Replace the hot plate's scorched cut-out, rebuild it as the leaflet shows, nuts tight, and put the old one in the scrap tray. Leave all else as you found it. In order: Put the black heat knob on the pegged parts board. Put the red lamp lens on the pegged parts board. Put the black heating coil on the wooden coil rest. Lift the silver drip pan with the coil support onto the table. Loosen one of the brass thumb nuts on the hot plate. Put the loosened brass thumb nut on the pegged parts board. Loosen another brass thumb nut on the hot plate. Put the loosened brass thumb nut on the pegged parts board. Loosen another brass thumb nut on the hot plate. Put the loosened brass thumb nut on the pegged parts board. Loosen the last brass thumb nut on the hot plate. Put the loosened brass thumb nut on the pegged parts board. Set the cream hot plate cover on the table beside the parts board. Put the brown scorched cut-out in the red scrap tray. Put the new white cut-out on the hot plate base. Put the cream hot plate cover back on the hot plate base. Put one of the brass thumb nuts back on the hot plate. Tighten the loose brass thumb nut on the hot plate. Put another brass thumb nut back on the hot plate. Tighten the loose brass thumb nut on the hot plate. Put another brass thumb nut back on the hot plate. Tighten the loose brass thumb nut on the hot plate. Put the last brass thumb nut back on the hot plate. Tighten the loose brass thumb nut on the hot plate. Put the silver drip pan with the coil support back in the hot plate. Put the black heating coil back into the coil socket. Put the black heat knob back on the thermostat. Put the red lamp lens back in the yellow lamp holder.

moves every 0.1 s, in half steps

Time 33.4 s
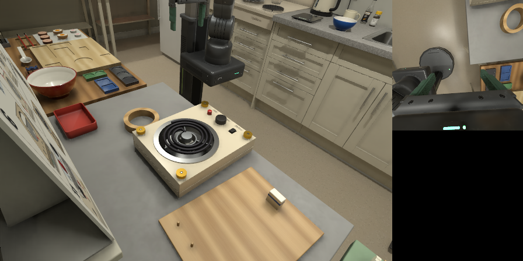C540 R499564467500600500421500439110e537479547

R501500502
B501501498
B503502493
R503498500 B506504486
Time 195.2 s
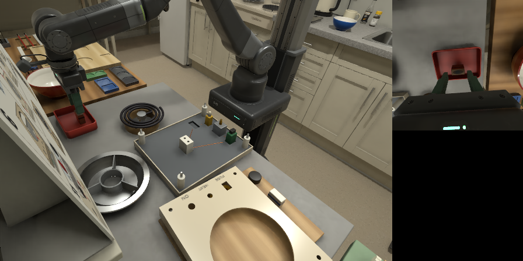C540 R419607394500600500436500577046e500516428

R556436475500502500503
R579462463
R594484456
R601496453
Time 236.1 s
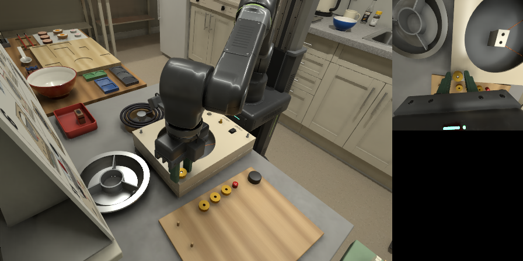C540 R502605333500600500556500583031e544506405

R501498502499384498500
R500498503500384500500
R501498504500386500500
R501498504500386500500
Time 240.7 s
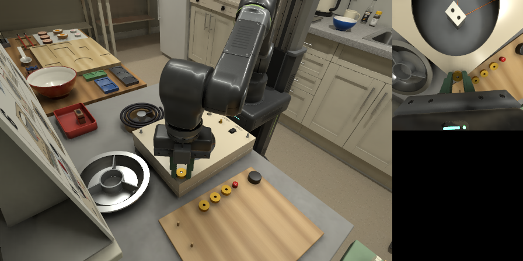C540 R502605333500600500600500493022e544506405

hold
R500496503500504500500
hold
hold
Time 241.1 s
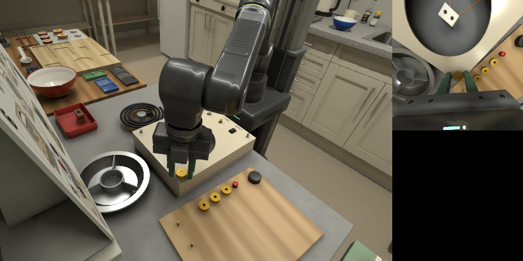C540 R501605333500600500599500489031e544506405

R502498503500492500500
R502498503500452500500
R500498503498410501500
R500500503500390500500
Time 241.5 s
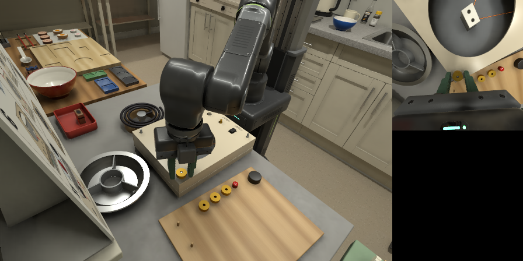C540 R502605334500600500595500533031e544506405

R500498503500386500500
R501498502500384500500
R500498503500384500500
R500498503500384500500
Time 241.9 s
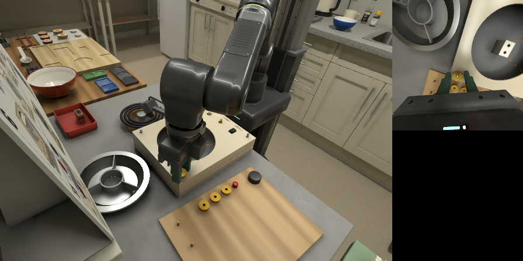C540 R502605334500600500547500589031e544506405

R500498503500386500500
R501498502500386500500
R501498502500386500500
R500498503500384500500
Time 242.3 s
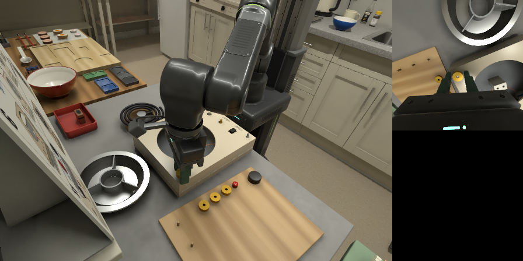C540 R502605333500600500464500593031e544506405

R500498503500384500500
R500498503500386500500
R501498502500386500500
R501498504500386500500
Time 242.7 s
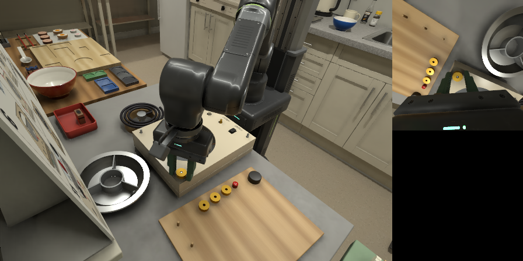C540 R502605333500600500403500523031e544506405

R501498504500386500500
R500498503500384500500
R501500502500384500500
R501500502500386500500
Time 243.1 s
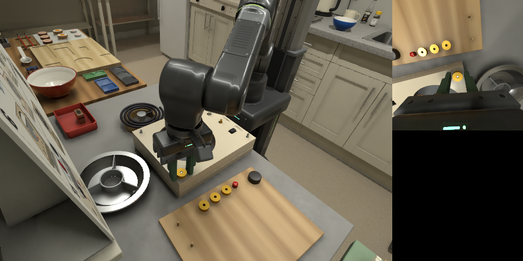C540 R502605334500600500413500451031e544506405

R500498503498386501500
R500498503498384501500
R500498503500392500469
R501498502500434500500
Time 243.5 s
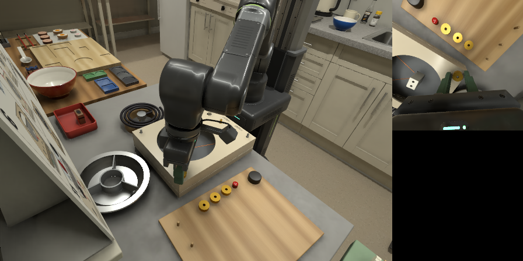C540 R502605334500600500478500402031e544506405

R500498503500476500500
hold
hold
hold
R500498503500508500500
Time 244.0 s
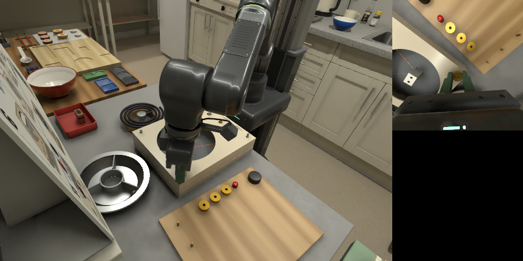C540 R502606333500600500489500401022e544506405

R500498503500546500500
R500498503500588500500
R500498503500610500500
R500498503500612500500
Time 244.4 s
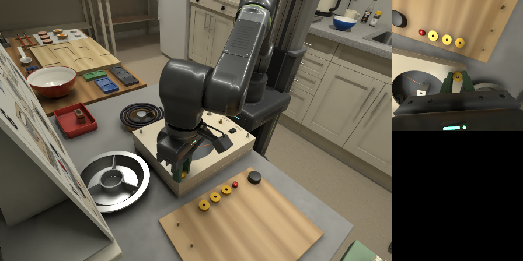C540 R502606333500600500439500421022e544506405

R500498503500612500500
R500496503500612500500
R500496503500612500500
R500496503500612500500
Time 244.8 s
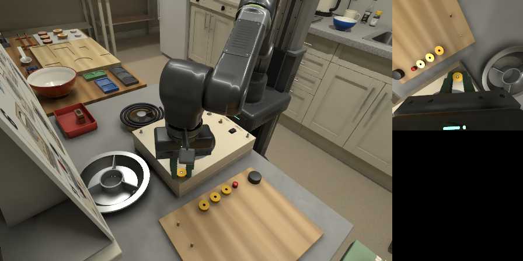C540 R502606333500600500400500492022e544506405

R500496503500612500500
R500496503500612500500
R500496503500614500500
R500496503500614500500
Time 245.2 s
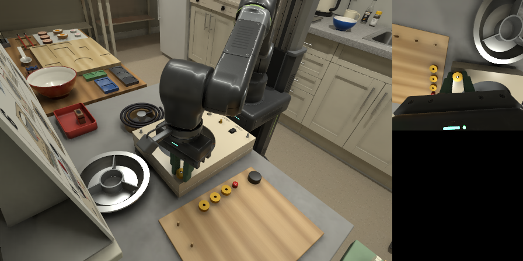C540 R502606333500600500428500569022e544506405

R500496503500612500500
R500496503500612500500
R500496503500612500500
R500496503500612500500
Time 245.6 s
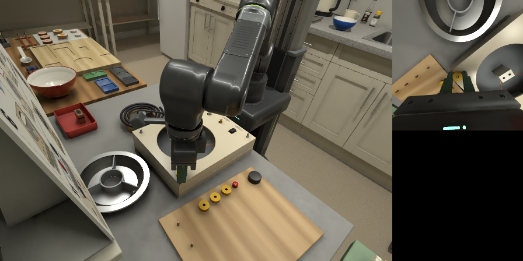C540 R502606333500600500503500600022e544506405

R500496503500612500500
R500496503500612500500
R500496503500612500500
R500496503500614500500
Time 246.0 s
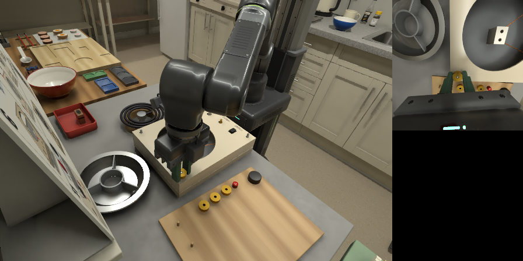C540 R502606333500600500569500573022e544506405

R500496503500614500500
R500496503500606500500
R500496503500568500500
R500496503498528501500
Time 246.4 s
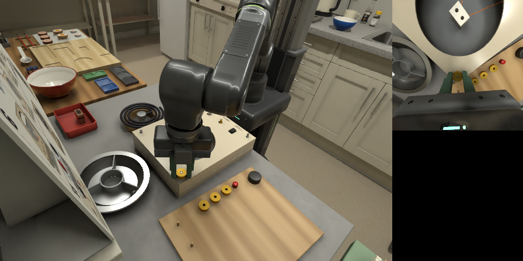C540 R502606334500600500600500503023e544506405

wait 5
R500494503
hold
hold
R498494501500502500515
R498494501500502500509
hold
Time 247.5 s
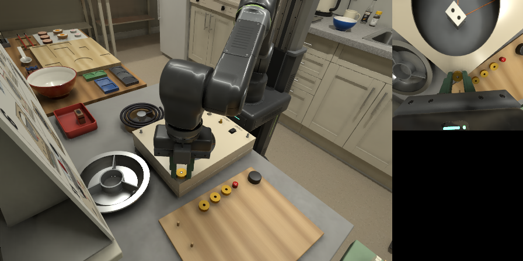C540 R502606334500600500600500500023e544506405

hold
hold
hold
R502500503
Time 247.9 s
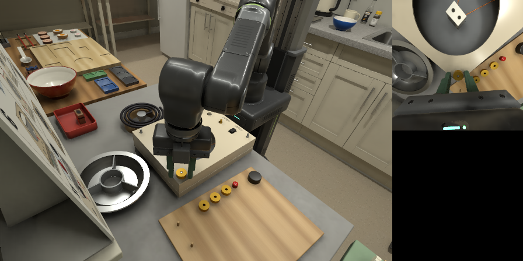C540 R501605333500600500600500499032e544506405

hold
hold
hold
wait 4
R501474502500498500500
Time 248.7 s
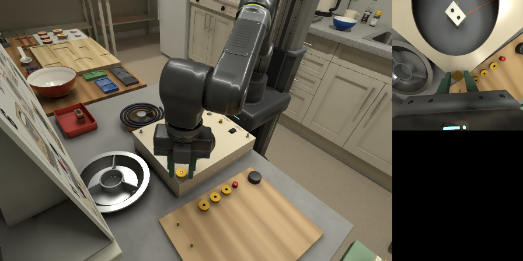C540 R502605333500600500600500499032e544506405

R503450500500490500500
R511452495500456500500
R519472489500420500500
R522488482500402500500
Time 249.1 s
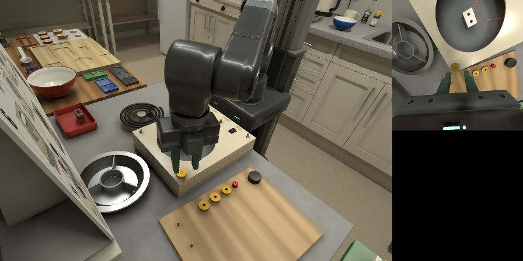C540 R504597331500600500592500539032e546504407

R522494482500398500500
R520498483500396500500
R521498485500396500500
R523500484500398500500
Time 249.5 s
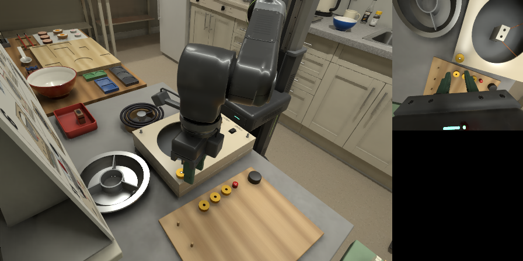C540 R509597327500600500538500592032e548505405

R523502484499398498500
R521504485499398498500
R521510485500398500500
R521524485500402500500
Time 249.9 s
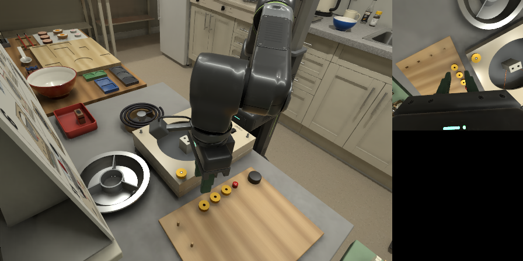C540 R514599323500600500464500593032e550507402

R520540486500412500500
R511560492500446500500
R504568499498480501500
R500546503
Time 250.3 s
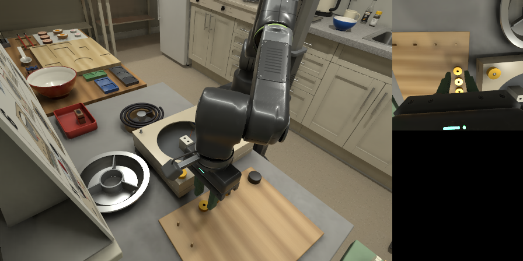C540 R516610321500600500436500577032e550511397

hold
hold
hold
R501498502
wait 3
R500518503
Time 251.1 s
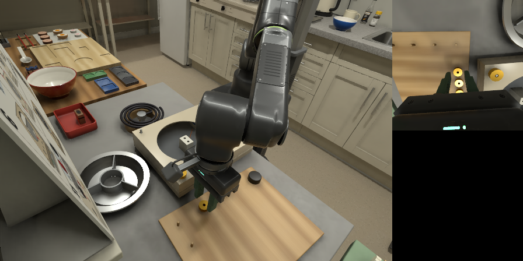C540 R516612321500600500436500577032e550512397

R500536503
R501532502
R501512502
hold
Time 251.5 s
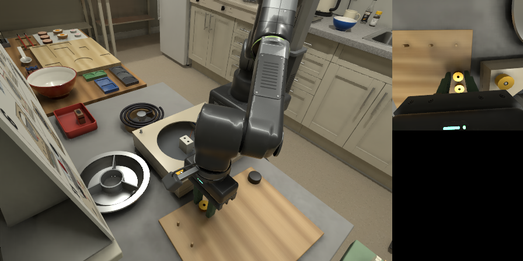C540 R516618321500600500436500577032e550514395

hold
R500498503500500500468
hold
hold
hold
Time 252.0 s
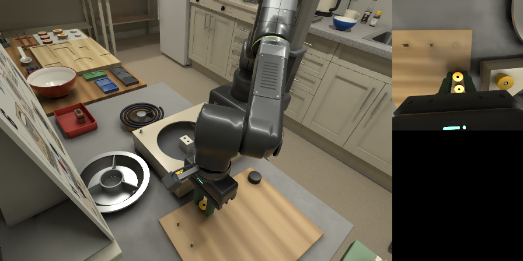C540 R516618321500600500436500577026e550514395

hold
hold
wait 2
R500462503
R500426503
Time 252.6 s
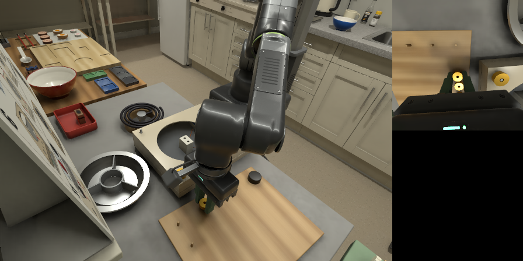C540 R516613321500600500436500577022e550513396

R501408504
R502414506502496499500
R501422526502472499500
R500434552500444500500
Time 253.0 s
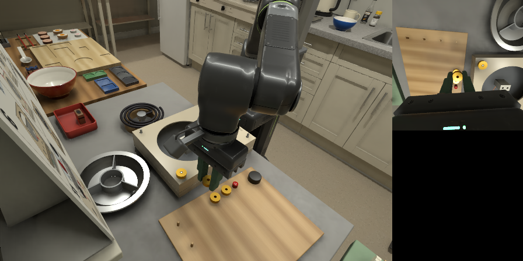C540 R516596325500600500426500567022e551506403

R501458578500418500500
R502482592500402500500
R501496598500394500500
R502498599500390500500
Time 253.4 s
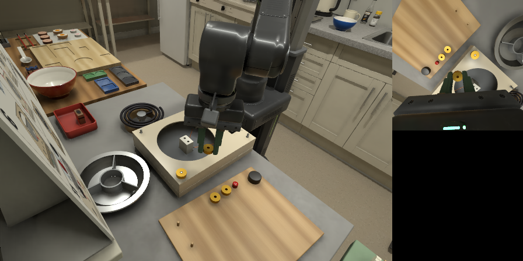C540 R516592344500600499400500500022e553495417

R502498599501390502500
R502498599501392502500
R502498599500392500500
R502498599500390500500
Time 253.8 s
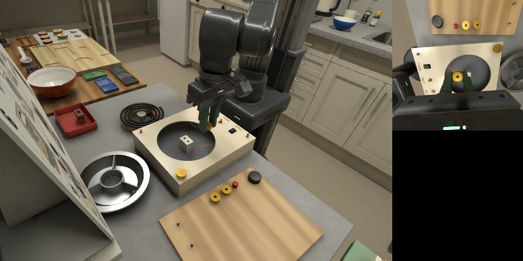C540 R516592365500600499431500427022e555487433

R501498598501390502500
R501498598501390502500
R501498598500390500500
R502498599500392500500
